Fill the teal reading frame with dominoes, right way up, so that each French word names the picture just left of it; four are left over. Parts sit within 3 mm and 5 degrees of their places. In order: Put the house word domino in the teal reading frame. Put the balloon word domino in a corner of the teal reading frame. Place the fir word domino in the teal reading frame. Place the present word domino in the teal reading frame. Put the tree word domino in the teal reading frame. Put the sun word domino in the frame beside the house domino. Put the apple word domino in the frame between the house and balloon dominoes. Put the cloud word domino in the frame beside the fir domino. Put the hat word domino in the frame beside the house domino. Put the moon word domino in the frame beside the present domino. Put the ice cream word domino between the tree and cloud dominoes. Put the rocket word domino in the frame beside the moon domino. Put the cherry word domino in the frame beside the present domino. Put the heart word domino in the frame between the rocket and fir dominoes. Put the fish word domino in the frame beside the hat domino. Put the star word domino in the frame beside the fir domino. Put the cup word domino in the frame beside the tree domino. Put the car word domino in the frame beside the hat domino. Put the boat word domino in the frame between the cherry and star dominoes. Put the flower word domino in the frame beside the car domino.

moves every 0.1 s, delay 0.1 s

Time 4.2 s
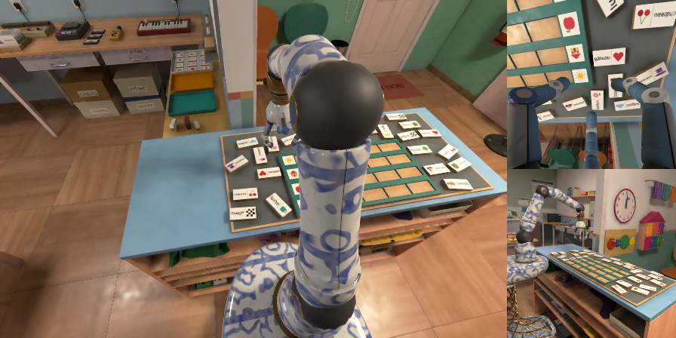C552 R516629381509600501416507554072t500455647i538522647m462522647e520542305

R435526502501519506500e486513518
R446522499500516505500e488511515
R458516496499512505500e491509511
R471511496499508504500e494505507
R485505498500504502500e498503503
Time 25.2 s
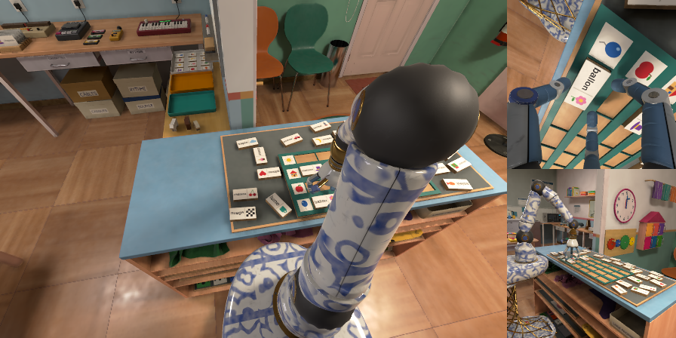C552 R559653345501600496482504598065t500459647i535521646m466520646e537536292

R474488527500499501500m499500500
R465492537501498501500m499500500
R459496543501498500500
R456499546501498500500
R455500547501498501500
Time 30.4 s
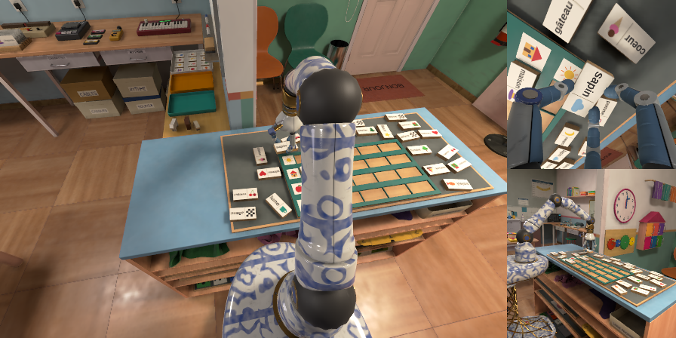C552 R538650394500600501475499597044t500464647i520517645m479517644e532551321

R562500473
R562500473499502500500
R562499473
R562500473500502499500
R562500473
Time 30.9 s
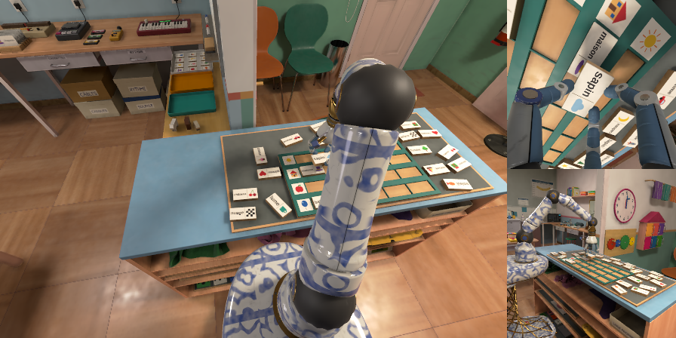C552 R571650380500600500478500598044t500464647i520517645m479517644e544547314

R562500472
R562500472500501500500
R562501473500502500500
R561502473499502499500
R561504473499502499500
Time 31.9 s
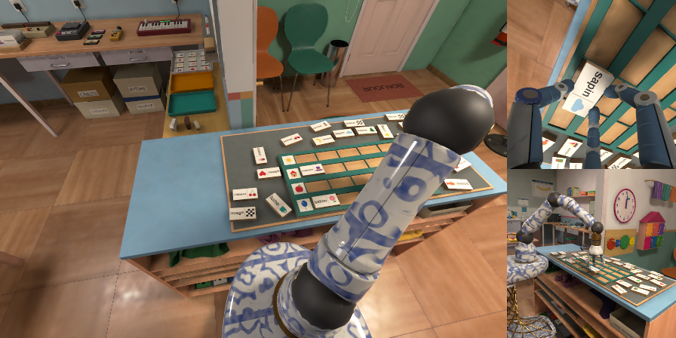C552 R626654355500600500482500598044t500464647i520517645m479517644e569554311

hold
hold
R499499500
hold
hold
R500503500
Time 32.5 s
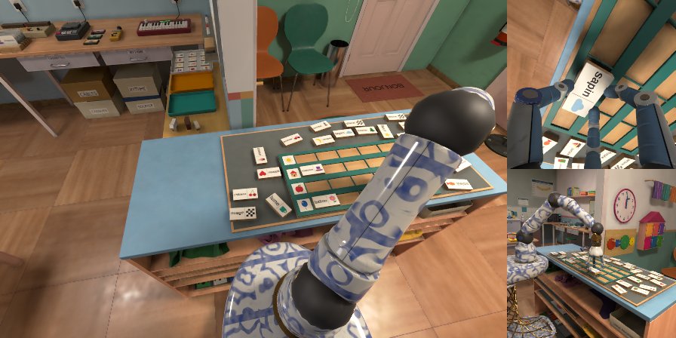C552 R626654355500600500482500598044t500464647i520517645m479517644e569554311

R499506500
R499507500
R500507500
R500507500
R500506500
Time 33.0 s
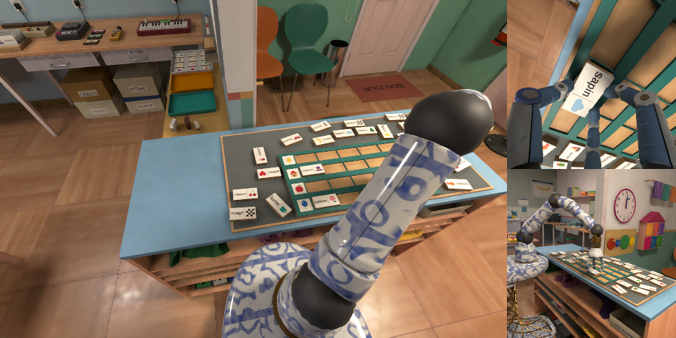C552 R626658355500600500482500598044t500464647i520517645m479517644e570555312

hold
R500502499
hold
R500500500
Rt500512497i496494498m505494498
Rt500505499i498497499m502497499
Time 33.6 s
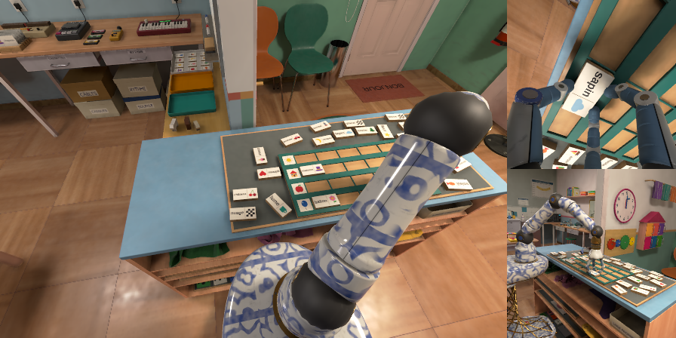C552 R626659355500600499482501598046t500463647i521518645m479518645e570555312

R500499500t500499500i501500500m499500500
Ri501500500m499500500
Rt500499500i502501500m498501500
Rt500499500i502501500m498501500
Rt500497500i504502500m496502500
R500498500t500494499i510503501m490503501
R500496500t500496499i511502501m490502501
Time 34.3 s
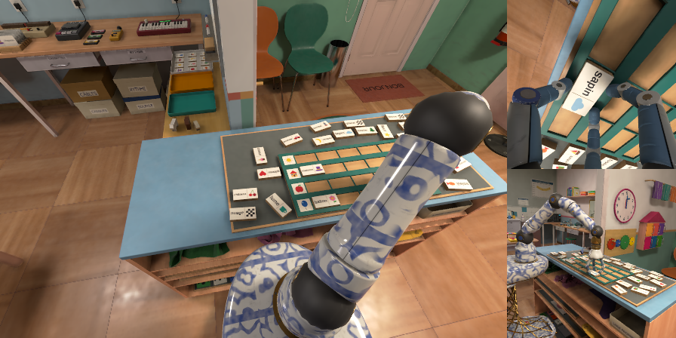C552 R626658355500600500482500598055t500459647i526520645m474520645e570555312

R500492500t500499500m492501502
R499488501t500502500i505500501m495500501
R495486506
R489485513500499500500
R479488525i501500500
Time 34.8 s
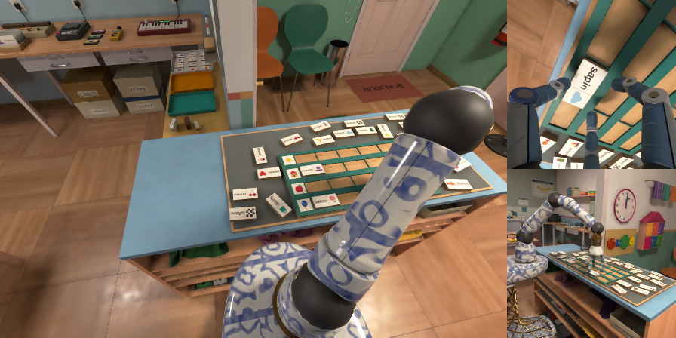C552 R624652357500600500482500598066t500458646i535521646m465521646e568553311

R470491536500499500500
R463495544500498500500e482505519
R461498547
R459500548500498501500
R459500549500498501500
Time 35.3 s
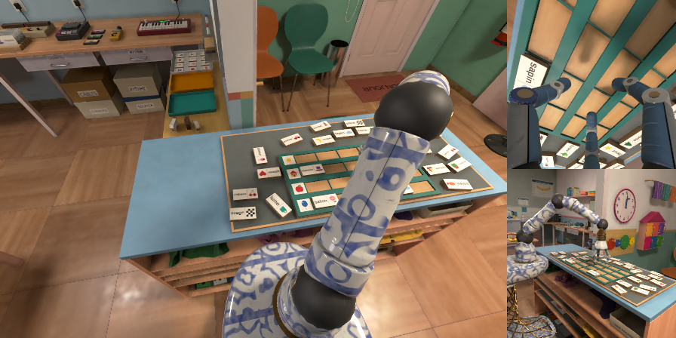C552 R605650380500600499479501598066t500459646i535521646m465521646e559556321

R459500549501498500500
R459501549501498500500
R460504548501498500500
R460507548501498500500
R464509543501498500500
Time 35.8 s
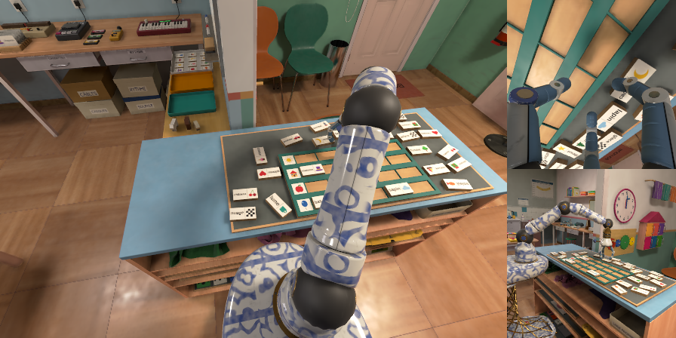C552 R584651406500600500476500597066t500459646i535521646m465521646e552568334

R470510535
R481508524501499501500
R490506513
R496504505
R498502501500500500500
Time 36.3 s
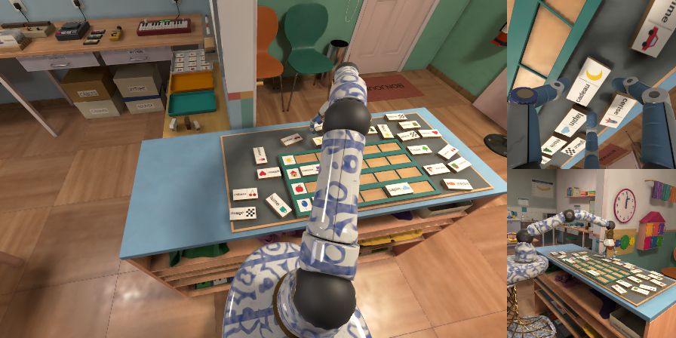C552 R574655417500600500474500597066t500459646i535521646m465521646e549578341

R500500500
hold
hold
hold
R500504500
R500508500
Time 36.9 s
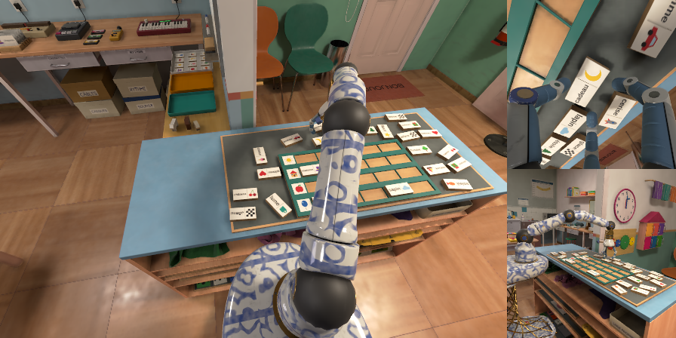C552 R574655417500600500474500597066t500459646i535521646m465521646e549579341

R500510500500499500500
R500510500
R500509499
R500507499
hold
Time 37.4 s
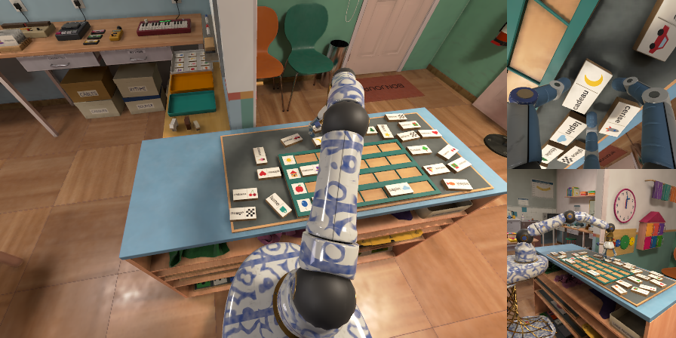C552 R574661417500600500473500596066t500459646i535521646m465521646e550580342

hold
hold
Rt500505500i496497500m504497500
Rt500511500i491494500m509494500
Rt500512500i490494500m510494500
Rt500501500i499499500m501499500
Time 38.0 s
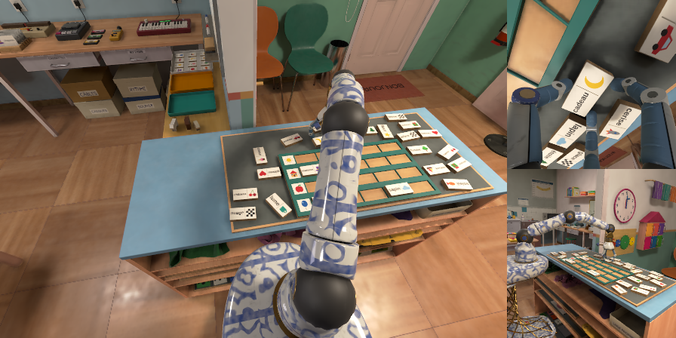C552 R574661417500600500473500596056t500464647i531518647m470518647e550580342

Rt500504498i497496498m503496498
Rt500509497i492493496m508493496
Rt500512496i489491495m511491495
Ri491492497m509492497
Rt500514496i493492498m508491497
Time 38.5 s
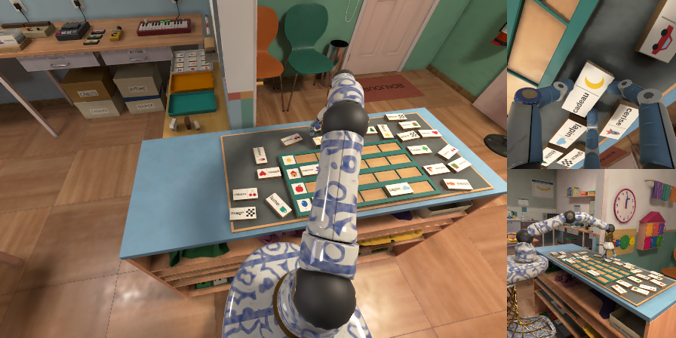C552 R574661417500600500473500596049t500464646i525517645m475517645e550580342

Ri494491498m506491498
R500498500t500513497m505490498
R500494500
R500489500i495490497m505490497
R500485500
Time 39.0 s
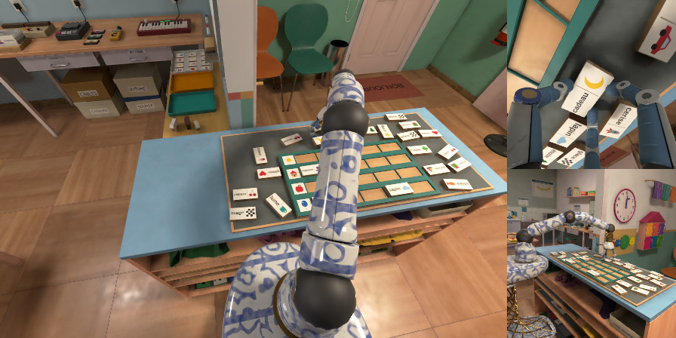C552 R574660417500600500473500596048t500463647i525516645m475516646e550579342

R501482499500504500500i497490498m505490497
R502481498500509500500
R504484496500516500500i491494496m509493496
R506488494499525500500
R508492492499531500500
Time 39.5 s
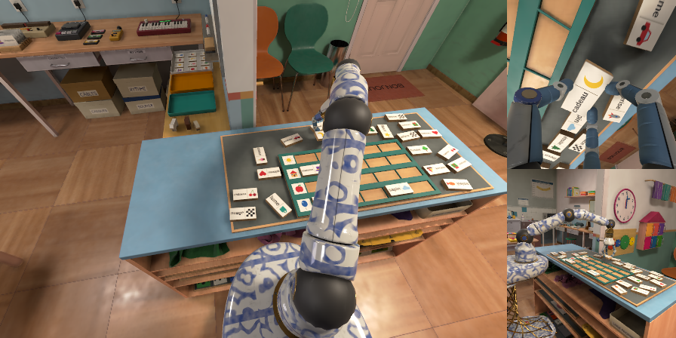C552 R576651416500600500491500600047t500463647i524516645m477516645e549576340

R508496491500534500500i495492498m505493498
R508499491500536500500
R509500491500537500500i498491499m503492499
R510500491499536500500
R509499491499536500500m502491498
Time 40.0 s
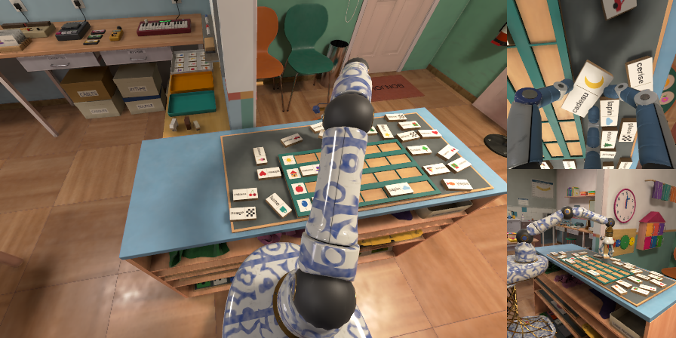C552 R581650411500600500558500581044t500463647i521516644m479516645e548572338

R508500492500536500500
R508500492500536500500i498490498
R509500491500536500500
R510499491500537500500
R509499491500537500500i495494497m505493497
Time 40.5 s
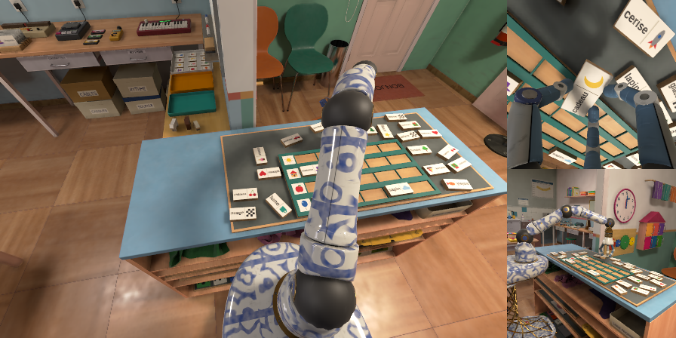C552 R585650407500600500594500534044t500463647i521516645m480516644e546570337

R509500491500536500500
R508500491499536500500
R509499491499536500500e494500501
R509500491500536500500e494500501
R508500492500536500500
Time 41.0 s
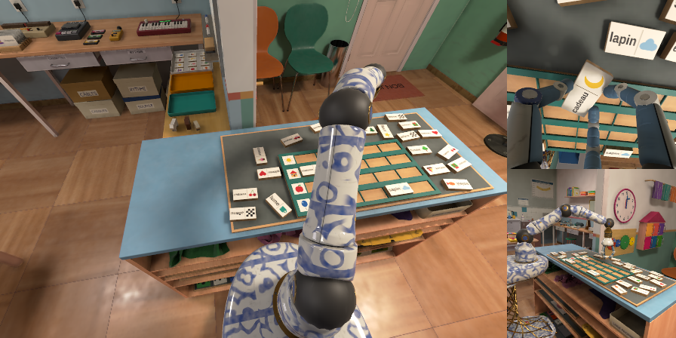C552 R589650402500600500595500467043t500463647i520516644m480516644e544569337

R509500491500536500500
R509500491500536500500
R509502491500536500500
R509504492499536500500i498493499
R508507492499533500500
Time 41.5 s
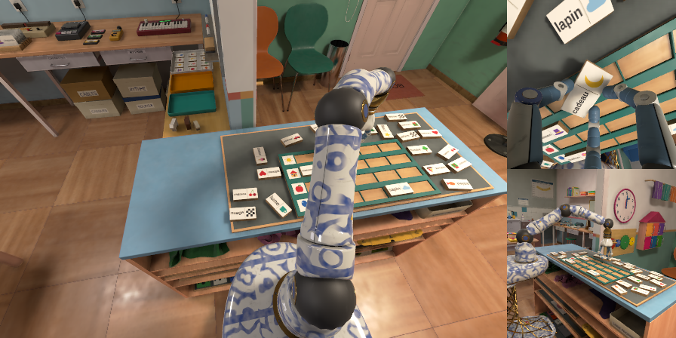C552 R594650398500600500554500416042t500463647i519516643m480516644e543569337

R507508493500528500500
R504507495500520500500
R503505497500511500500
R501503499500505500500
hold
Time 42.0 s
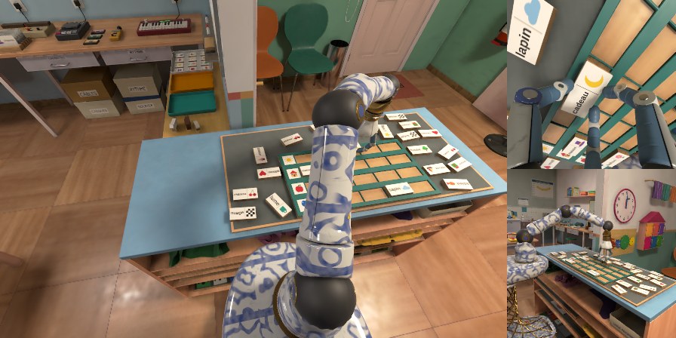C552 R597654395500600500518500402042t500463647i519515644m480516644e542571338

hold
R500500500500500497500
R499501500501500494500
R498502499501500492500
R499504499501500492500
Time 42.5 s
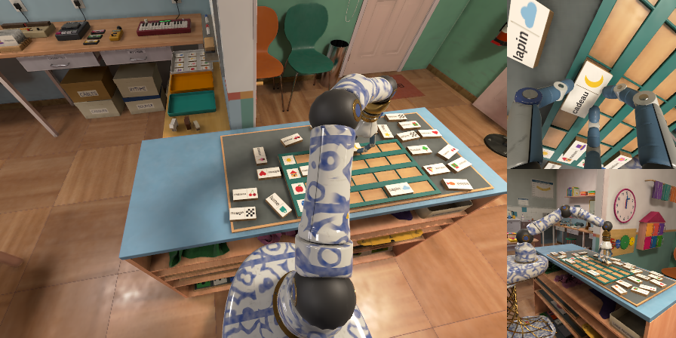C552 R597654395507600501517500402042t500463647i519515644m480516644e538569338

R499506499501500494500
R500508500500500497500
R500508500
R500507500
hold
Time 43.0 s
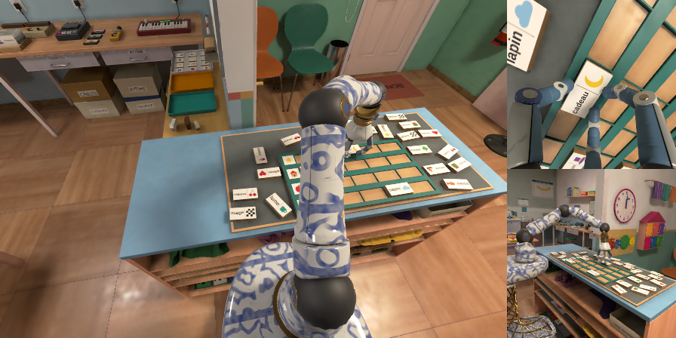C552 R597658395512599501517499402042t500463647i519515644m480516644e535570338

hold
Ri497495498m504494498
R500499500t500509498i501497500m500496500
Rt500502499i510502502m491501502
Rt500496500i515505503m486504502
Rt500495500i516505503m485504502
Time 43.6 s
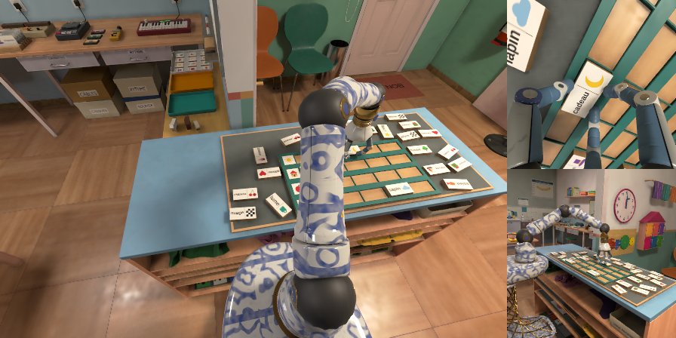C552 R597658395512599501517499402051t500462647i526517646m475519646e535570338

R500498500i511504501m486503501
R500490500i504501500m488503501
R500481500m491502501
R500475499m499500500
R500476500t500501500m503499500
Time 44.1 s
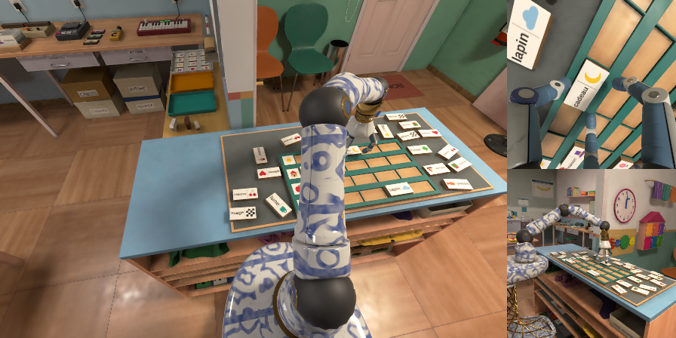C552 R597651395512599502517499402069t500459647i536521647m460522647e535568337

R500485500m504499500
R500495500
hold
hold
hold
B500496500
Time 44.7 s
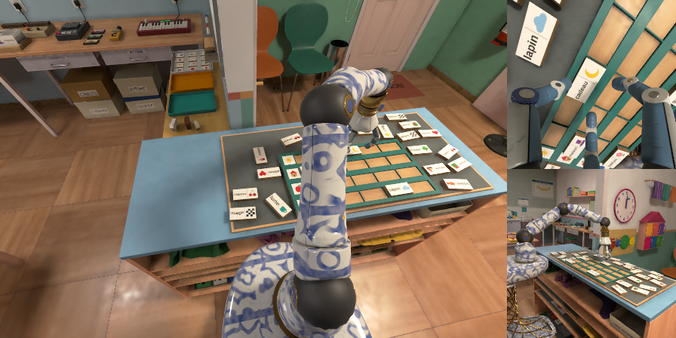C552 R597647395512599501517499402066t500459647i536521647m464521647e535566336

B500489500
B500480500
B500472500
B499466500
R501500500 B499460500
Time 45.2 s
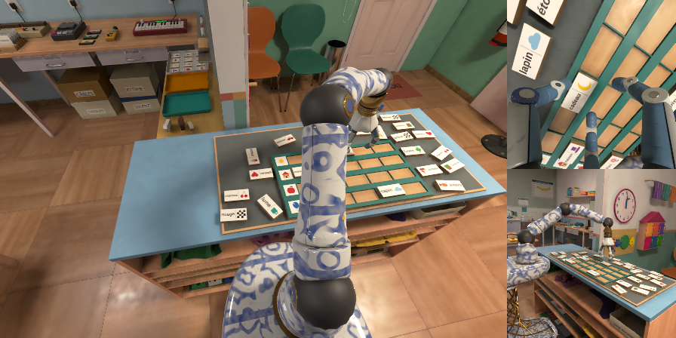C552 R597647395512599501517499402066t500459647i536521647m464521647e535566336

B499454499
R501500500 B500449499
B500445500
B500443500
B499442500
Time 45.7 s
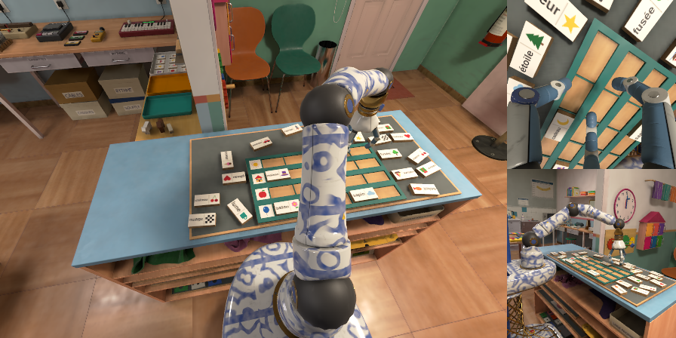C552 R597647395512599501517499402066t500459647i536521647m464521647e532566335

B499442500
B499443500
B499446499
B499449499
B500454500
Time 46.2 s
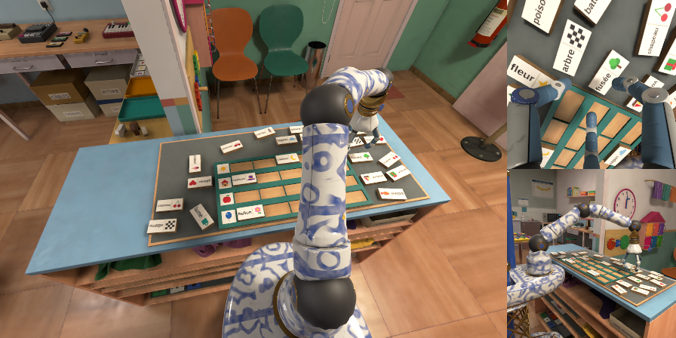C552 R597647395512599501517499402066t500459647i536521647m464521647e535566336

B500460500
B500466500
B500473500
B500481500
B500489500
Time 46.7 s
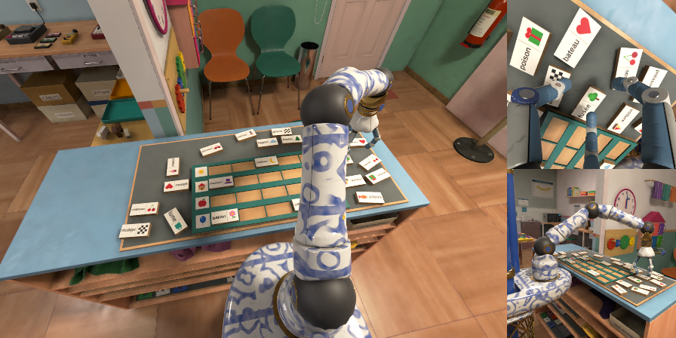C552 R596647395512599501517499402066t500459647i536521647m464521647e535566336

hold
hold
hold
hold
hold
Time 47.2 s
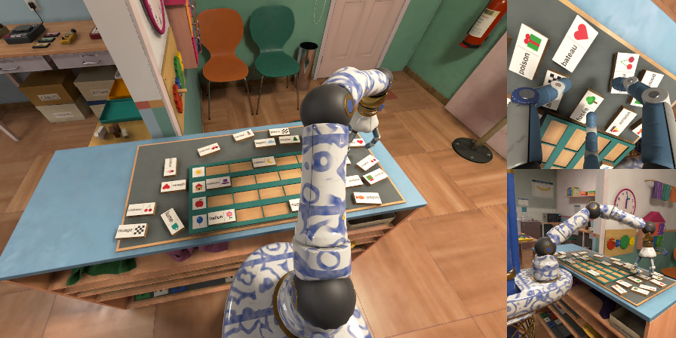C552 R597647395512599501517499402066t500459647i536521647m464521647e535566336

R497502502500500501500
R492504505500499502500
R484506510499497504500
R477508515499496505500
R474511517499496506500
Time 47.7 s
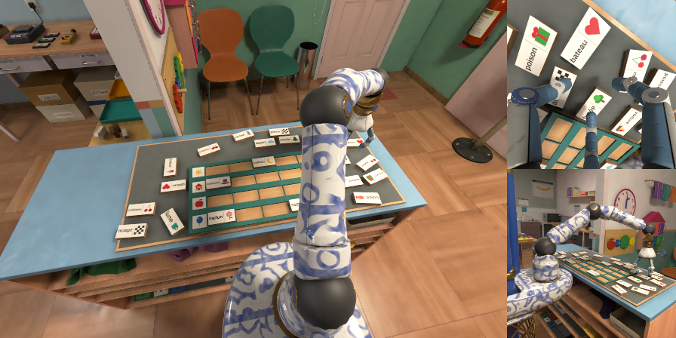C552 R590650399507600501521499402066t500459647i536521647m464521647e535569337

R475513516499496507500
R482512512500497505500
R489510507500498503500
hold
hold
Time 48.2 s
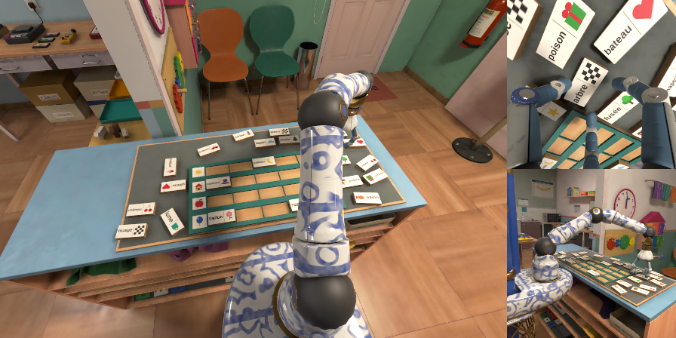C552 R582655404500600500525500403066t500459647i536521647m464521647e536573340

hold
R500500500
hold
R500504501
R499507501
R499510501
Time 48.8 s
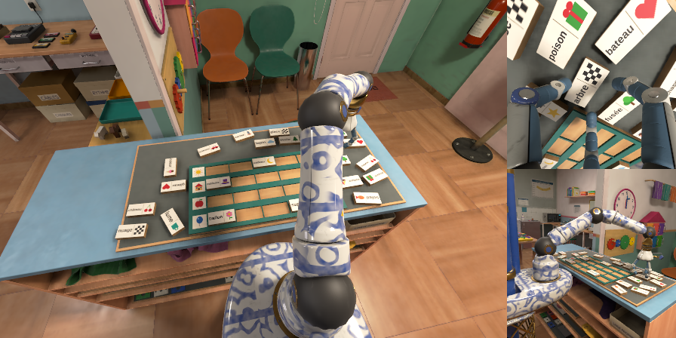C552 R582656404500600500525500403066t500459647i536521647m464521647e536574341

R499510500
R500509500
R500507500
hold
hold
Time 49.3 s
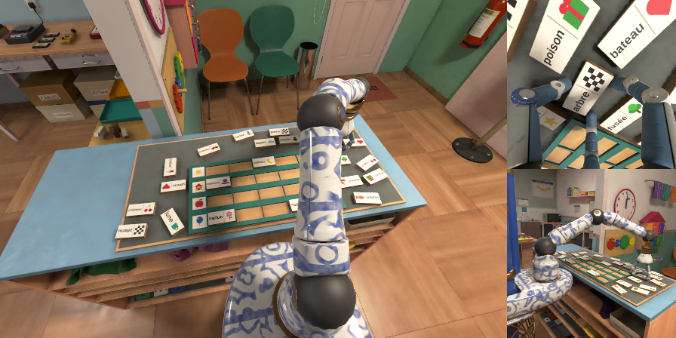C552 R582661405500600500525500403066t500459647i536521647m464521647e536575341

hold
Rt500506500i495497500m505497500
Rt500512500i490494500m510494500
Rt500513500i489494500m511494500
Rt500502499i498498499m502498499
Rt500506497i495495497m505495497
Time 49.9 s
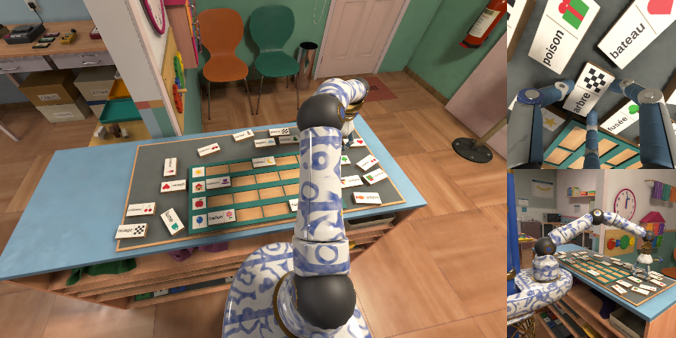C552 R582661405500600500525500403054t500465648i529519648m471519648e536575341

Rt500511495i491491495m509491495
Rt500513496i490491496m510491496
Ri492491497
R500498500t500512497i494491498m506492498
R500495500i492493497m508493497
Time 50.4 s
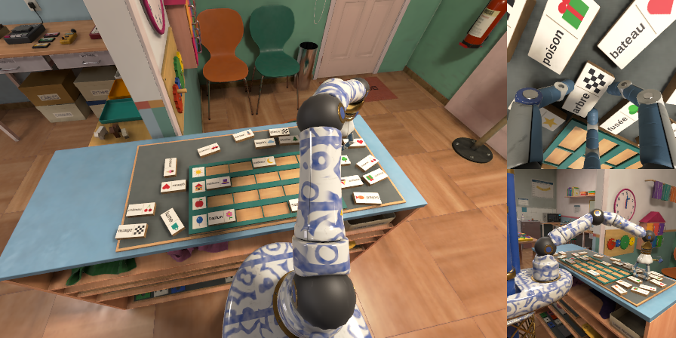C552 R582661405500600500525500403050t500464647i526517645m474517645e536575341

R500490500
R500485500
R496482495
R491481488500501500500
R483483477500502500500
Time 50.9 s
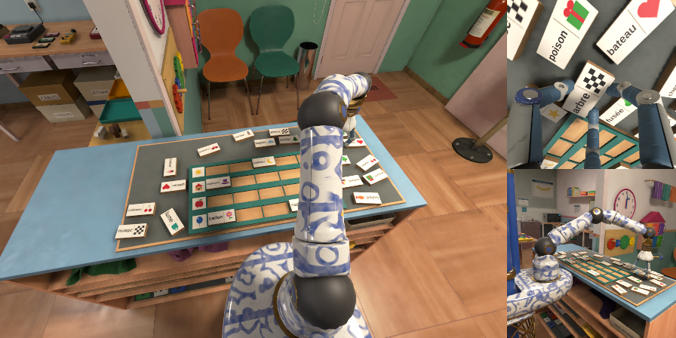C552 R580654403500600500525500403048t500464647i524518645m476518645e533570338

R475488465500503500500
R468494456500503500500
R465501451500503500500
R467506454499504500500
R472508460
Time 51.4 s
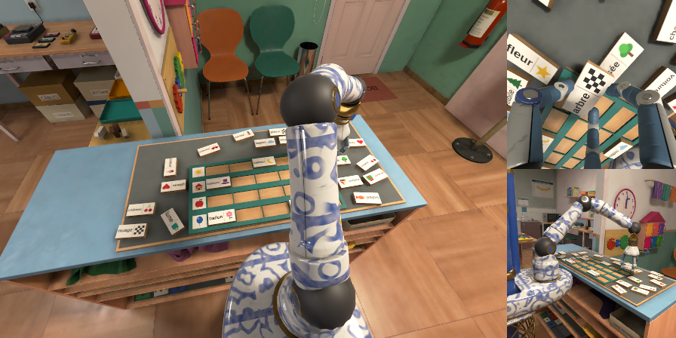C552 R564651381500600502519502402047t500464647i524518645m476518645e520552321

R479507472499502500500
R488505484
R495503493
hold
hold
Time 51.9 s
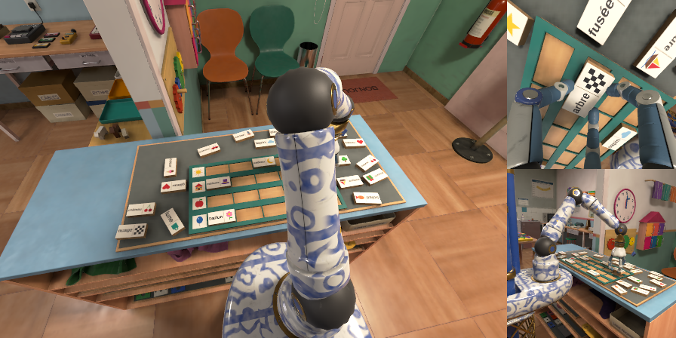C552 R558654372500600501517501401047t500464647i524518645m476518645e517548315

R500500500
hold
R500502500
R500505500
R501507500500499501500
R501508500
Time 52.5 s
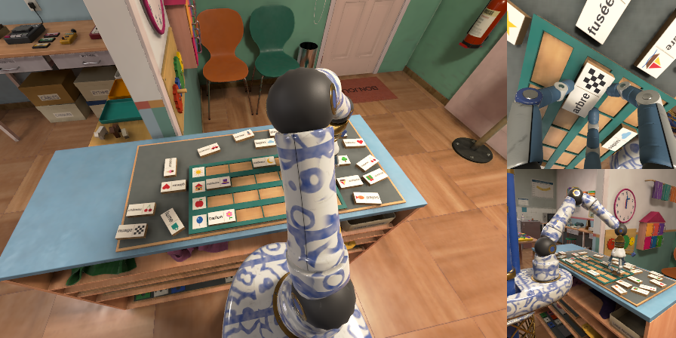C552 R558655372500600501517501402047t500464647i524518645m476518645e518549316

R500508501
R499507501
R500505500
hold
hold
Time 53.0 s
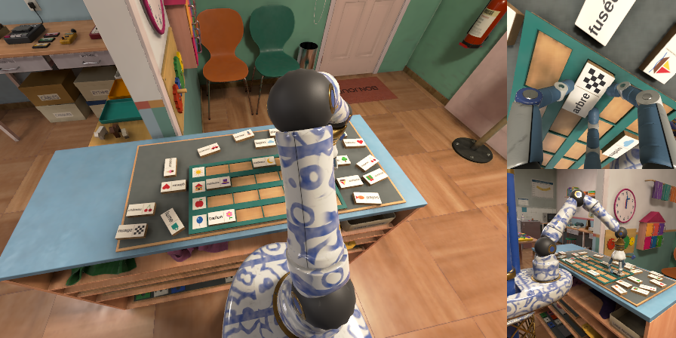C552 R558659372499600501518501402047t500464647i524518645m476518645e518550318

hold
Rt500509498i496495498m504495498
R500499500t500503499i499498499m501498499
Rt500499500i501500500m499500500
Rt500499500i501500500m499500500
Rt500499500i502501500m498501500
Rt500498500i503501500m497501500
R500498500t500495500i507503501m493503501
R500495500i508502501m492502501
